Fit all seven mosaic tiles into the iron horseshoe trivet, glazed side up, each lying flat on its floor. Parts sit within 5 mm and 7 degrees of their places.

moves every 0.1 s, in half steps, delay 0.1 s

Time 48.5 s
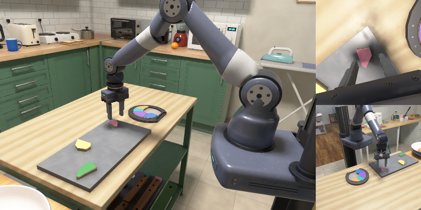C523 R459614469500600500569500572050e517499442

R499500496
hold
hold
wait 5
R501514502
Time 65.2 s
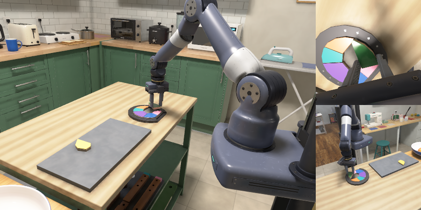C523 R504619516500600500589500546040e539499468

hold
R502498499
hold
R502498499
R502502499
R503506498
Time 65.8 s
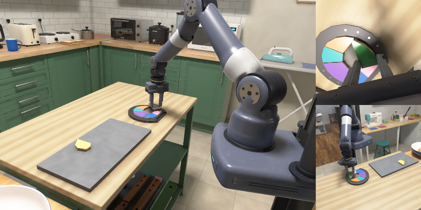C523 R504619516500600500589500546040e539499468

R505510496
R503516498
R502518499
R503514500500502500500
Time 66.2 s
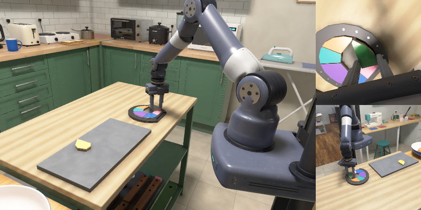C523 R504621515500600500589500546040e538500469

R504508499
R504504499
R502502499500502500510
R502500499500502500506
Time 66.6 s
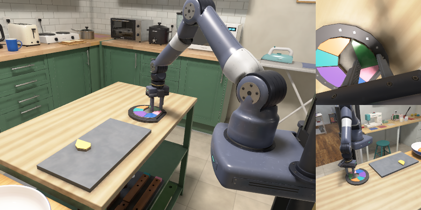C523 R505624515500600500589500545040e538502470

hold
hold
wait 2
R500486500
R499472496500498500517
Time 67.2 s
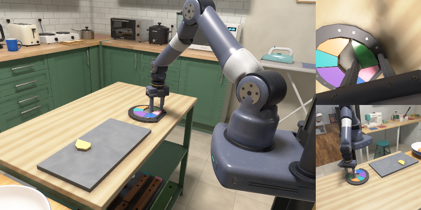C523 R505624515500600500590500544046e538502470

R488456482500494500500
R474450464500488500500
R460458443500484500500
R449472426500482500500
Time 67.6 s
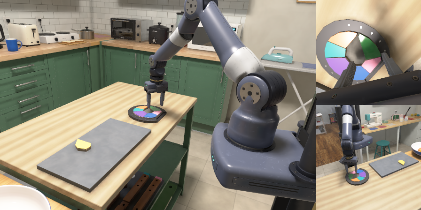C523 R502616512500600500588500548063e538496465

R440486415500482500500
R435492411498482501500
R436496410498482501500
R437496412500482500500
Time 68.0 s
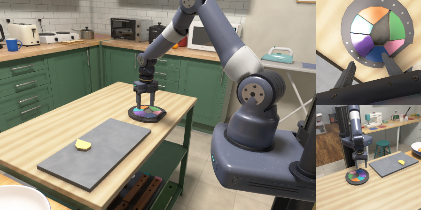C523 R489612494500600500580500560063e532492455

R436498410500482500500
R436498410498482501500
R437500412498482501500
R436500410498482501500
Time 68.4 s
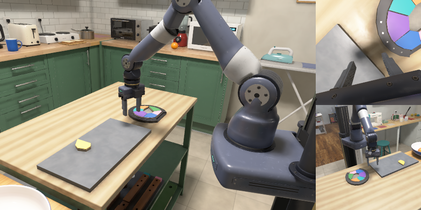C523 R475611475500600500571500570063e525492444

R435498411500482500500
R436498410500482500500
R436500410498482501500
R437498412498482501500
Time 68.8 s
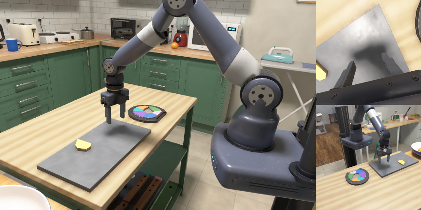C523 R461612455501600500561499579063e518494433

R439500413498482501500
R436504413498482501500
R441508419500482500500
R448508429500482500500
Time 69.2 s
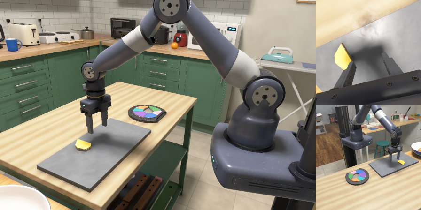C523 R446612436500600500550500587063e511499423

R462508446500486503500
R476508463500490503500
R489504483498494501500
hold
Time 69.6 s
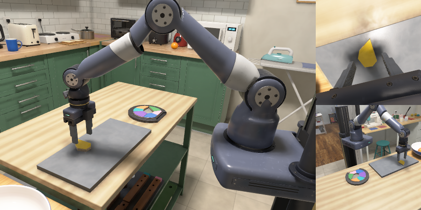C523 R438614423500600500540500592063e506505417

hold
hold
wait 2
R502498503
hold
